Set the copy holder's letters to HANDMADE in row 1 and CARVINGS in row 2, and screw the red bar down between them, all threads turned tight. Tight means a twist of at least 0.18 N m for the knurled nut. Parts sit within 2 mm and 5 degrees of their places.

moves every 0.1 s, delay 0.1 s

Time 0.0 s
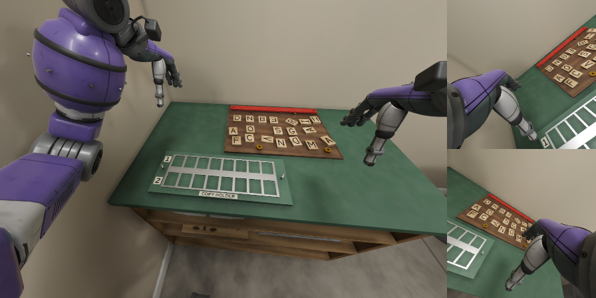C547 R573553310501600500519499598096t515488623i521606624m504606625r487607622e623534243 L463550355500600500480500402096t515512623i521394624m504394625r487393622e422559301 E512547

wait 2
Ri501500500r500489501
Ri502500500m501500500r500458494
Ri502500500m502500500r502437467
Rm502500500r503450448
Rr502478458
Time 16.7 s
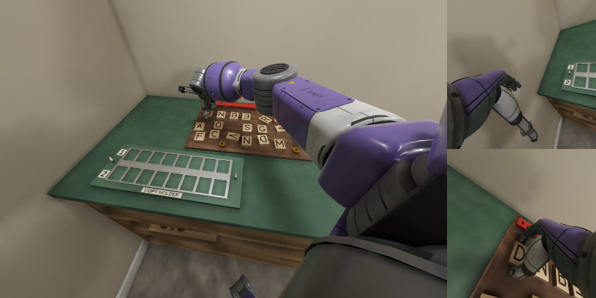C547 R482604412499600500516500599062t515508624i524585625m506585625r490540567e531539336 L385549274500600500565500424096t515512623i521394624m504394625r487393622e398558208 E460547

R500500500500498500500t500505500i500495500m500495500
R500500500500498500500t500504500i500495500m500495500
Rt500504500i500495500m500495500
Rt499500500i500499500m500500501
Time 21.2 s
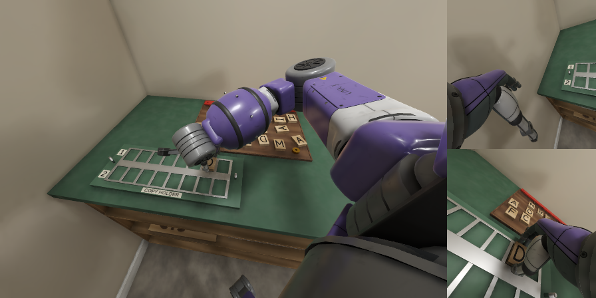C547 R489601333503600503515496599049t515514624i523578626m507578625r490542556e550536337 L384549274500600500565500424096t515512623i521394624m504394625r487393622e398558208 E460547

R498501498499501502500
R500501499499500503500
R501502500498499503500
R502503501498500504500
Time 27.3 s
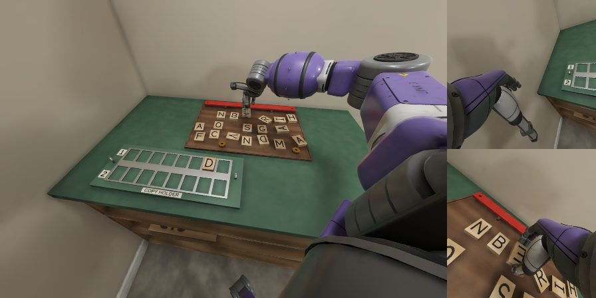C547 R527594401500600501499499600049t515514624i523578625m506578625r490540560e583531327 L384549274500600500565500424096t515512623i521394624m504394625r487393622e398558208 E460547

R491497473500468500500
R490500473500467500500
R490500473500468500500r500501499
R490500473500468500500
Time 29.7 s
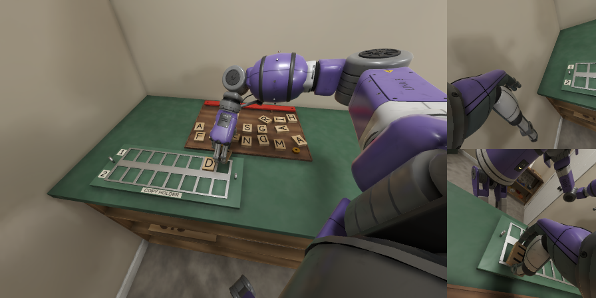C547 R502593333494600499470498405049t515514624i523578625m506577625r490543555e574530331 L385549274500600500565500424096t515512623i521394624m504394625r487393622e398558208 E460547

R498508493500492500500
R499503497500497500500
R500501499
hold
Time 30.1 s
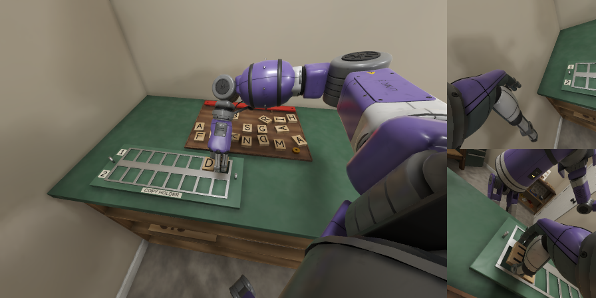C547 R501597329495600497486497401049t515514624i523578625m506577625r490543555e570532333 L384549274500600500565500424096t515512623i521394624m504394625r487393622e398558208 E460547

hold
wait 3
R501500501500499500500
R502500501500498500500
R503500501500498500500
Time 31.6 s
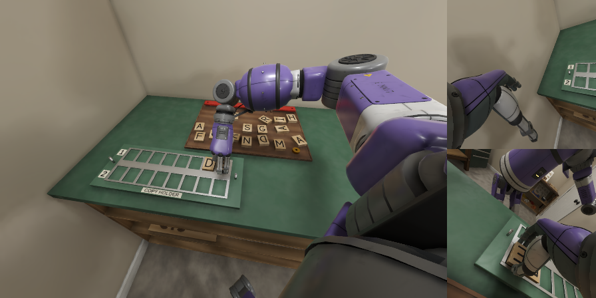C547 R502601330495600498488497401049t514514624i524578626m506577625r490543555e569533333 L385549274500600500565500424096t515512623i521394624m504394625r487393622e398558208 E460547

hold
R501500501
R502500502
R502501501500500499500
R501502501501500498500
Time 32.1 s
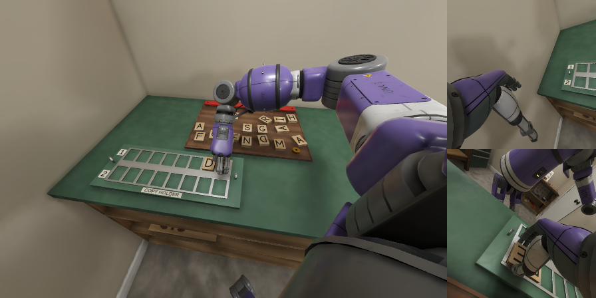C547 R503601330495600498489497401049t514514624i524578626m506578625r490543555e570533333 L385549274500600500565500424096t515512623i521394624m504394625r487393622e398558208 E460547

R499503500502500496500t502521496
R498503500502500495500
R499502500
R500501500
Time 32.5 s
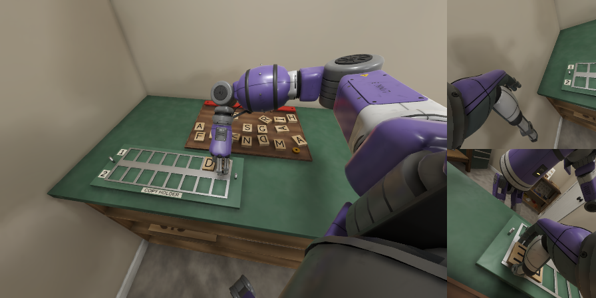C547 R503602330500600500488500401049t514514624i524578626m506578625r490543555e568533333 L385549274500600500565500424096t515512623i521394624m504394625r487393622e398558208 E460547

hold
hold
R500500500t501511499i499495499m500494498
R500499500t500501500i500499500m500499500
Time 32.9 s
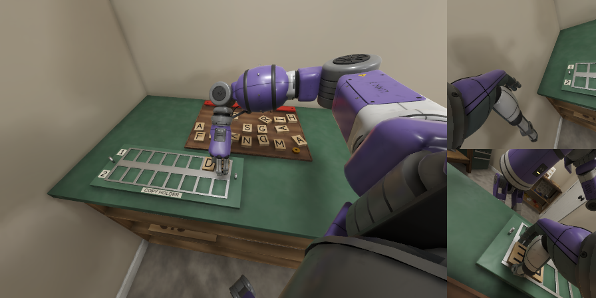C547 R502602330500600500488500401049t514514624i524578626m506578625r490543555e567533334 L385549274500600500565500424096t515512623i521394624m504394625r487393622e398558208 E460547

Rt500499500i500501500m500501500
R500498500t500499500i500502500m500502500
R500495500t500498500i500502500m500502500
R502490501500501500500t500498500i500503500m500503500
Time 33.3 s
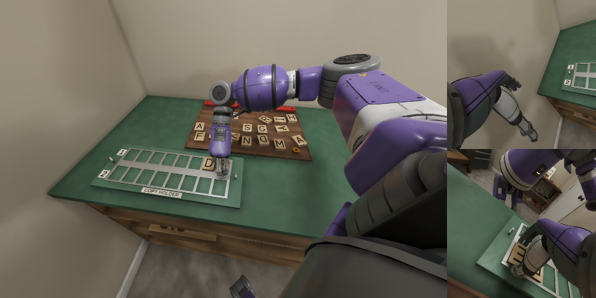C547 R502601330500600500488500401054t514512624i524580626m506580625r490543555e568533333 L385549274500600500565500424096t515512623i521394624m504394625r487393622e398558208 E460547

R507482506500504500500t500495500i500505500m500505500r500499504
R514476512500509500500t500497500r500497506
R525479520500515500500t501498500r500498508
R535487528500521500500
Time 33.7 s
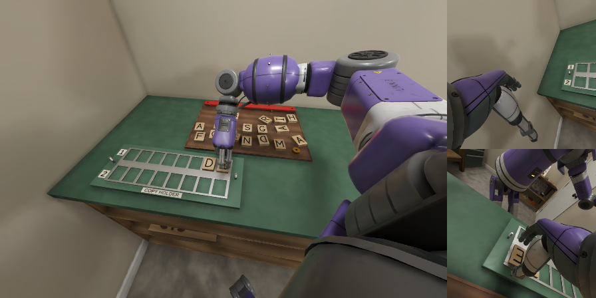C547 R507593334500600500479500402062t514508624i524585626m506585625r490541560e572531332 L385549274500600500565500424096t515512623i521394624m504394625r487393622e398558208 E460547

R540495532500525500500r500500504
R543499534500527500500
R542500534500526500500r500500502
R543500535500526500500
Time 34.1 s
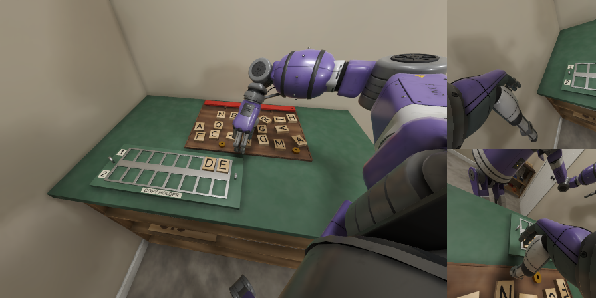C547 R526591349500600500442500419062t515508624i524585626m506585625r490540565e589530323 L384549274500600500565500424096t515512623i521394624m504394625r487393622e398558208 E460547

R543500535500526499500
R543500535500527499500
R543500535500527500500
R542501534500526500500
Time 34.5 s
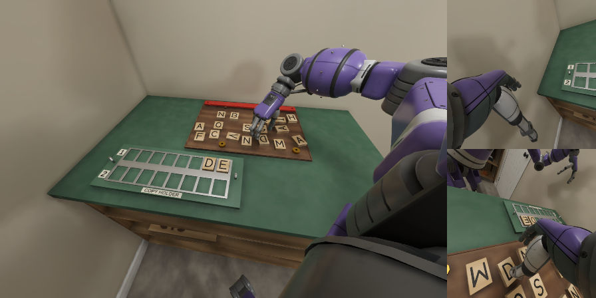C547 R543591364500600499415500447062t515508624i524585626m506585625r490540566e595530318 L384549274500600500565500424096t515512623i521394624m504394625r487393622e398558208 E460547

R543503535501526500500
R540507533501525499500
R537512530501523499500
R531515526500520500500
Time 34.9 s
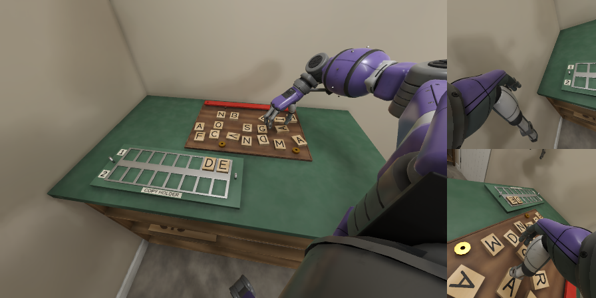C547 R559593377500600499403500478062t515508624i524585626m506585625r490540566e596530317 L384549274500600500565500424096t515512623i521394624m504394625r487393622e398558208 E460547

R521513517500513500500
R511508509501507499500
R503503503
R500501501
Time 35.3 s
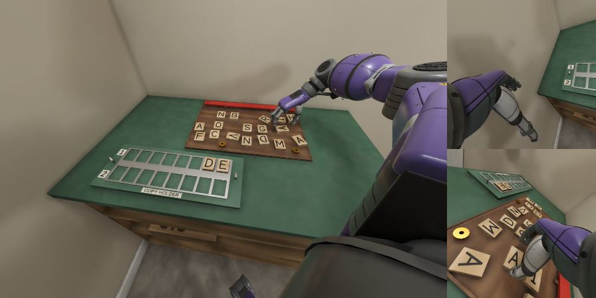C547 R567598383500600500400500495062t515508624i524585626m506585625r490540566e595532318 L385549274500600500565500424096t515512623i521394624m504394625r487393622e398558208 E460547

hold
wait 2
R500502500
R501505500
R501511499500501500500
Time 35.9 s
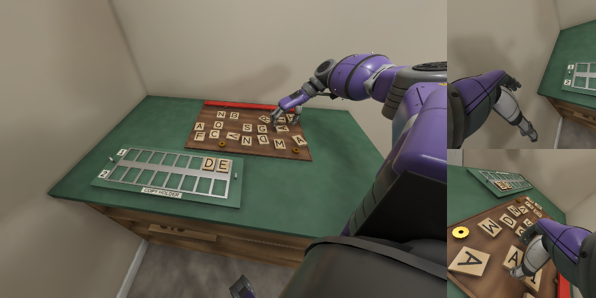C547 R567598383500600500400500494062t515508624i524585626m506585625r490540566e594532318 L385549274500600500565500424096t515512623i521394624m504394625r487393622e398558208 E460547

R501514499500502500500
R501512500
R501508500
hold
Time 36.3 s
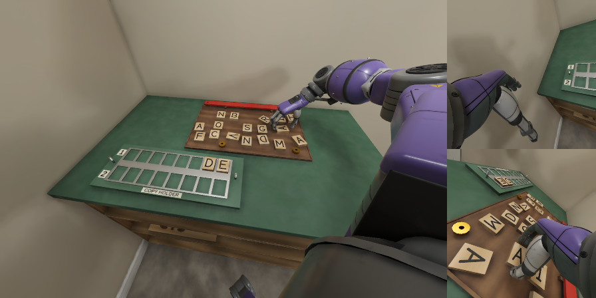C547 R567603383500600500400500496062t515508624i524585626m506585625r490540566e594533319 L385549274500600500565500424096t515512623i521394624m504394625r487393622e398558208 E460547

hold
hold
Rt500505500i500496500m500495500
R500500500500498500500
Ri500496500m500495500
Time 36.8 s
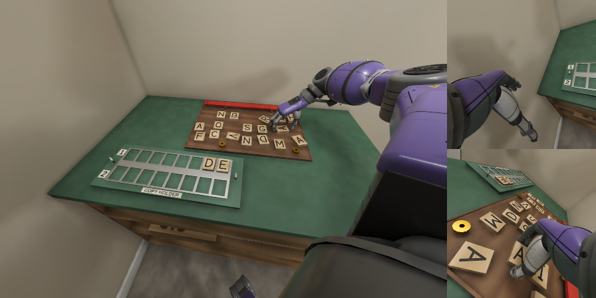C547 R567604383500600500400500496058t515510624i524583626m506583625r490540566e594533319 L385549274500600500565500424096t515512623i521394624m504394625r487393622e398558208 E460547

R500500500500498500500t500504500i500496500m500495500
R500500500t500504500i500495500m500495500
Rt500499500i500495500m500500499
Rt500501500i500499500m500499500
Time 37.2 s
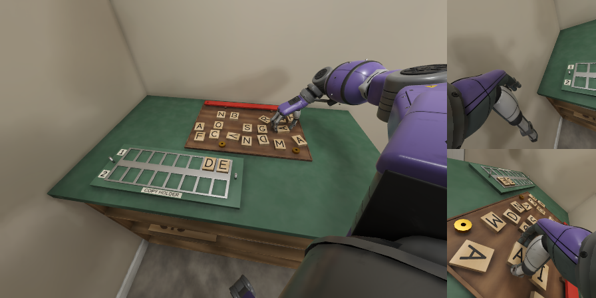C547 R567604383500600500400500493052t515513625i524579626m506579626r490540566e593533319 L385549274500600500565500424096t515512623i521394624m504394625r487393622e398558208 E460547

Rt500509499i500497499m500496499r500500499
Rt501518498i499494499m500492499r500500497
R499496500t501522497i499491499m500490498
R497491499500501500500i499491499r500500497
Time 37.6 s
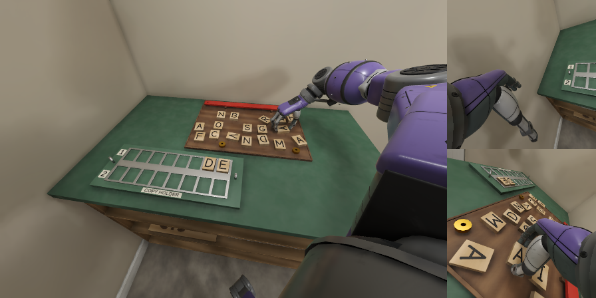C547 R567604383500600500400500493049t515514624i524578625m506578625r490540564e593533319 L385549274500600500565500424096t515512623i521394624m504394625r487393622e398558208 E460547

R490480495500505501500t501521496i499489498m499488497r500500497
R482473490500511501500t501519496i499489498m499488497
R471474483500517500500t502520496r500500497
R461481479500522500500m500490498
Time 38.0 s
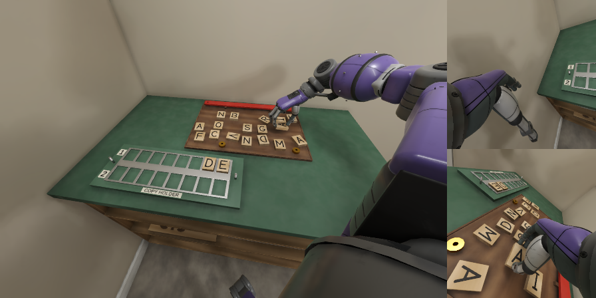C547 R560594379500600500400500508041t515518625i523573625m506574625r490540560e601529312 L384549274500600500565500424096t515512623i521394624m504394625r487393622e398558208 E460547

R455490476500525500500r500501497
R454496476500526501500
R457499477501525501500e509494487
R458500477501524501500t503522495i499492499r500501498e504497494
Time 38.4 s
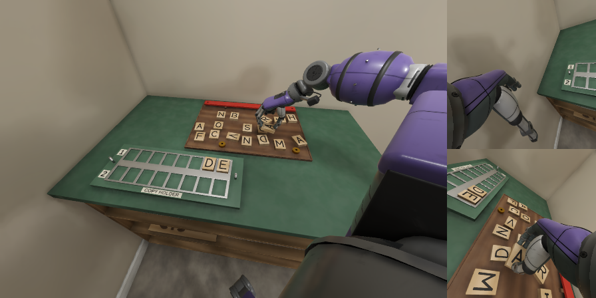C547 R542591369501600502410500543041t515518625i523573625m506574625r490541558e608525304 L385549274500600500565500424096t515512623i521394624m504394625r487393622e398558208 E460547

R459500477500523501500
R459501478500523501500
R458501478500523500500
R457500478501524500500
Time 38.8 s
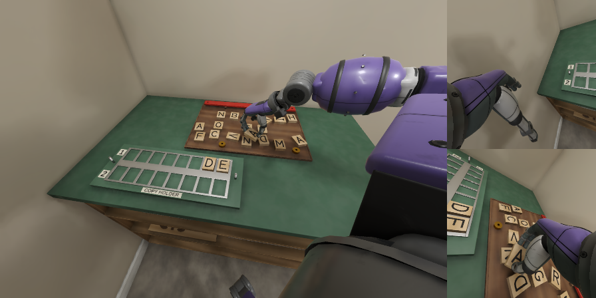C547 R527592361501600502426499567041t515518625i523574625m506574625r490542556e607525305 L385549274500600500565500424096t515512623i521394624m504394625r487393622e398558208 E460547

R454500477501527500500
R453500477501528500500
R453500477501527500500
R455500477501526499500e438521542
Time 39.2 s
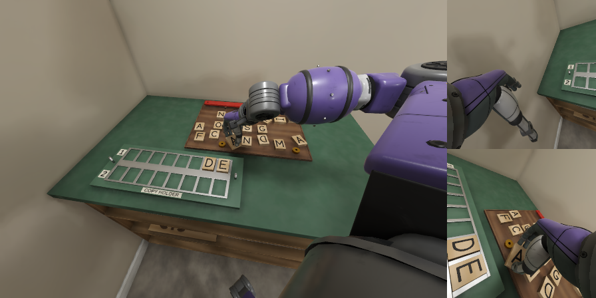C547 R507591351502600503456498590041t515518625i523574625m506574625r490542556e595531318 L385549274500600500565500424096t515512623i521394624m504394625r487393622e398558208 E460547

R455501476501526499500e427521538
R455503477501526499500e420522530
R457508477500525499500e420522520
R461513479500523499500e425516511
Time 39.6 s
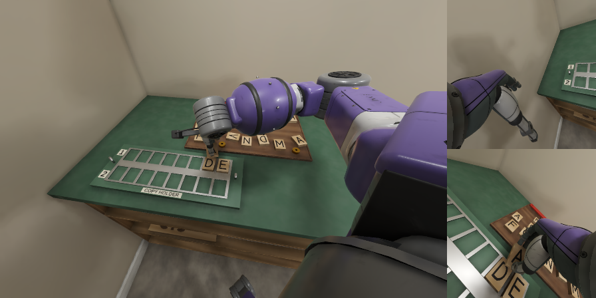C547 R488592341503600503492497600041t515518625i523574625m506574625r490542556e567541333 L384549274500600500565500424096t515512623i521394624m504394625r487393622e398558208 E460547

R471514484500517499500e445505505
R482510490500511499500e465500502
R492505496500505499500e482499500
R498502499e494499500
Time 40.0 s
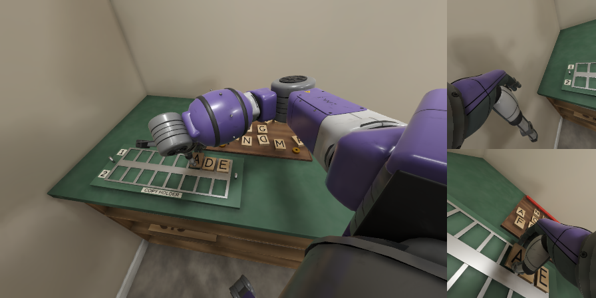C547 R478597335505600502514497599041t515518625i523574625m506574625r490542556e543544336 L385549274500600500565500424096t515512623i521394624m504394625r487393622e398558208 E460547

R500501500500500500500
hold
hold
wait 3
R499499502498501499500
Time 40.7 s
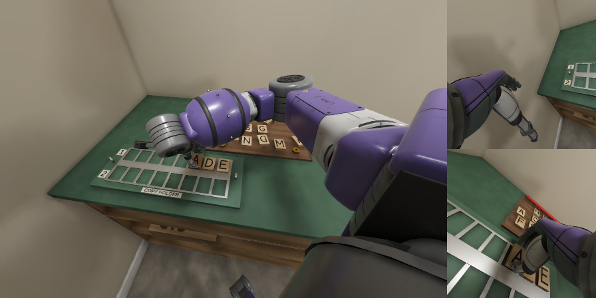C547 R477597335505600502514497599041t515518625i523574625m506574625r490542556e541544336 L385549274500600500565500424096t515512623i521394624m504394625r487393622e398558208 E460547

R499499503495501498500e498493501
R498498504494501497500
R498498504494501497500e496491501
R499502502e497491501
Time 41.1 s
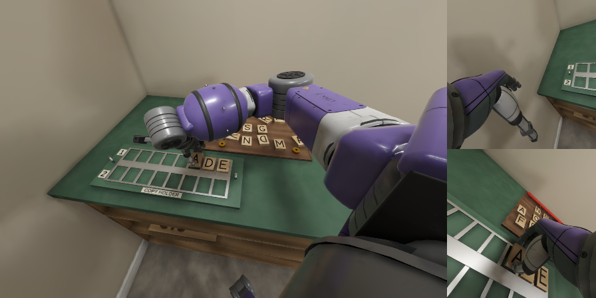C547 R477597336509600496516503599041t515518625i523574625m506574625r490542556e540542336 L385549274500600500565500424096t515512623i521394624m504394625r487393622e398558208 E460547

R500505500e498493501
R500507500500501500500e499496501
R500507500e498497500
R500505501
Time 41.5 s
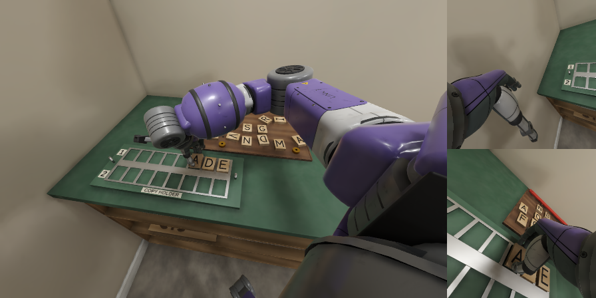C547 R477599336510599493517505598041t515518625i523574625m506574625r490542556e539540337 L385549274500600500565500424096t515512623i521394624m504394625r487393622e398558208 E460547

R500503500
hold
R500502500
R498502499
R497502498
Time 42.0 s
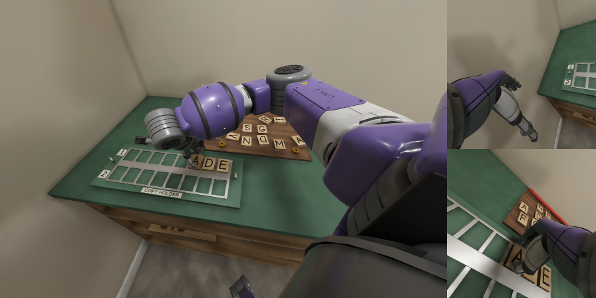C547 R477600336510599493517505598041t515518625i523573625m506574625r490542556e539539337 L384549274500600500565500424096t515512623i521394624m504394625r487393622e398558208 E460547

R498503498499499501500
R500504499498499503500
R502503501498500504500
R502504501499500504500
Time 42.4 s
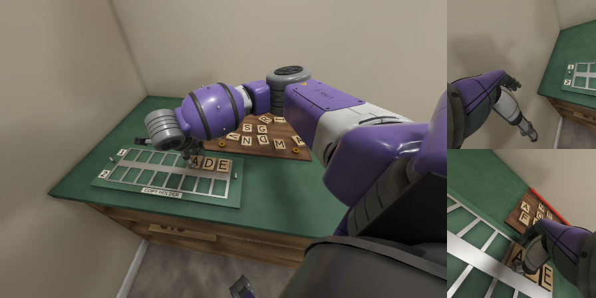C547 R476601336507599492516507598041t515518625i523573625m506574625r490542556e541540337 L384549274500600500565500424096t515512623i521394624m504394625r487393622e398558208 E460547

hold
R501503501500500501500
hold
R501502500
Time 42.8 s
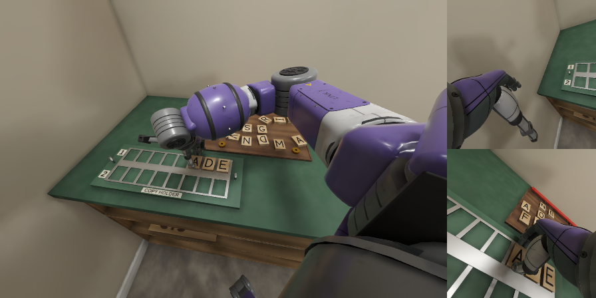C547 R476601336504600491516508598041t515518625i523573625m506574625r490542556e542540337 L384549274500600500565500424096t515512623i521394624m504394625r487393622e398558208 E460547

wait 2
Rt502516497i500494499m500493498r500501500
R500501500t501505500i500498500m500498500
Rt500499500i500501500m500501500r500499500
R500500500t500499500i500502500r500499500
R501497500t500498500i500502500m500502500
R503492501t500497500i500503500m500503500
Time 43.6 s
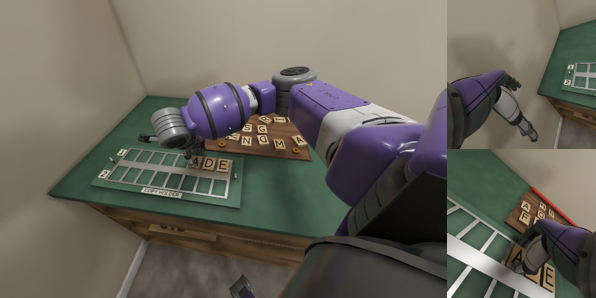C547 R477601336504600491516508598043t515517625i523575625m507575625r490542556e542540337 L384549274500600500565500424096t515512623i521394624m504394625r487393622e398558208 E460547

R510483507t500494500i500506500m500506500r500500502
R519476514t500493500i500508500m500508500r500499505
R532479522501500500500r500498507
R541489527501499501500r500499506e549487494
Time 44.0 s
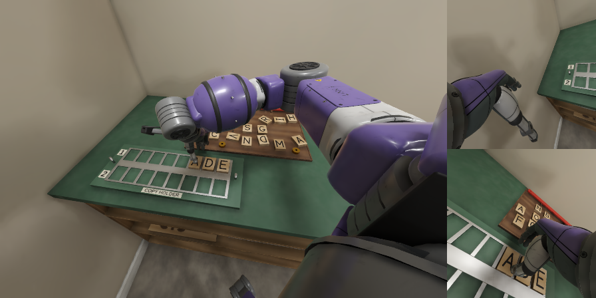C547 R481595339504600491516508598054t515511625i524581625m507581625r490542558e548537337 L384549274500600500565500424096t515512623i521394624m504394625r487393622e398558208 E460547

R545495531501499501500r500500505
R547498532501499500500i500501500r500500503
R547500532502499500500
R547501532502499501500t500501500
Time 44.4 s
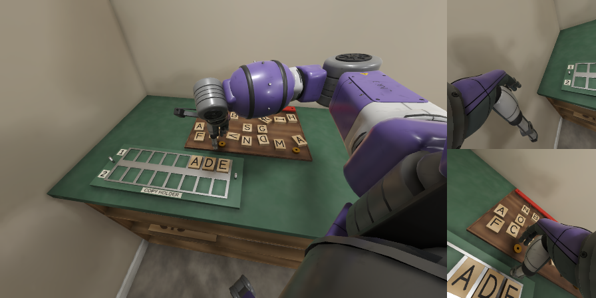C547 R499591351503600493514507599060t515509625i524584625m507584625r490540565e569533333 L385549274500600500565500424096t515512623i521394624m504394625r487393622e398558208 E460547

R548500532
R547500532502500501500
R546500531502499501500
R547500532
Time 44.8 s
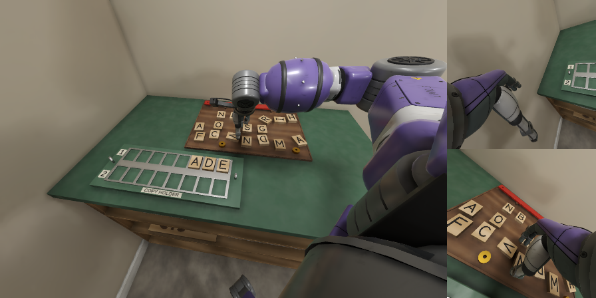C547 R518591365502600495513505599060t515509625i524584625m507584625r490540566e587532324 L384549274500600500565500424096t515512623i521394624m504394625r487393622e398558208 E460547

R546500532502499501500
R546500532
R547499532
R547500532502500501500
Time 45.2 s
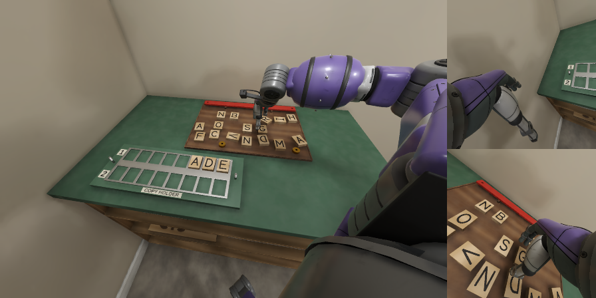C547 R541591381501600497512503599060t515509625i524584625m507584625r490540566e599529314 L385549274500600500565500424096t515512623i521394624m504394625r487393622e398558208 E460547

R546504531502499501500
R545508531502499500500
R540513528502499500500
R535515524
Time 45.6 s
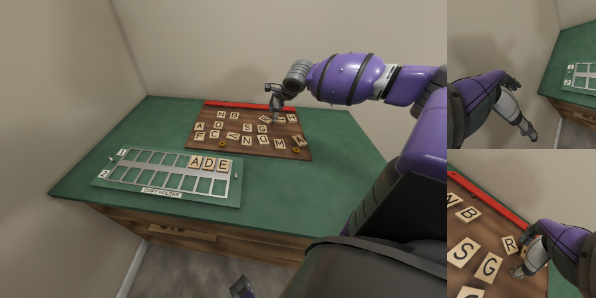C547 R560594394500600499510501599060t515509625i524584625m507584625r490540566e602529311 L385549274500600500565500424096t515512623i521394624m504394625r487393622e398558208 E460547

R524513515
R512507508501500500500
R504503503
hold
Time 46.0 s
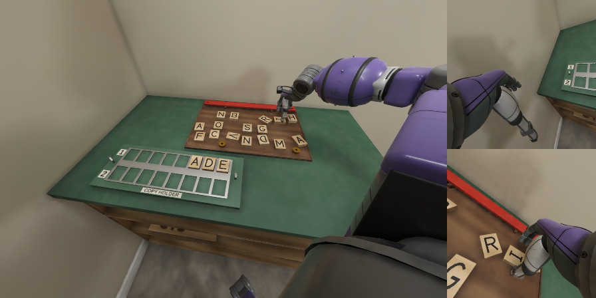C547 R568598400500600499510501600060t515509625i524584625m507584625r490540566e601529312 L385549274500600500565500424096t515512623i521394624m504394625r487393622e398558208 E460547

hold
hold
hold
R500502500t500504500i500495500m500495500
R500505500500501500500
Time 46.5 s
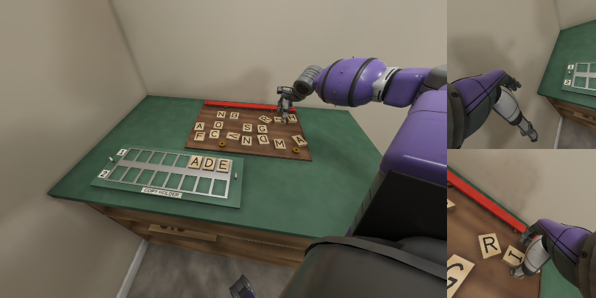C547 R568598400500600500510500600060t515509625i524584625m507584625r490540566e601529312 L385549274500600500565500424096t515512623i521394624m504394625r487393622e398558208 E460547

R499510500500502500500t500504500i500495500m500495500
R499514500500502501500t500501500i500499500m500499500
R500512500500502500500t501508499i500496500m500496499r500500499
R501507500t500501500i500499500m500499500r500500501
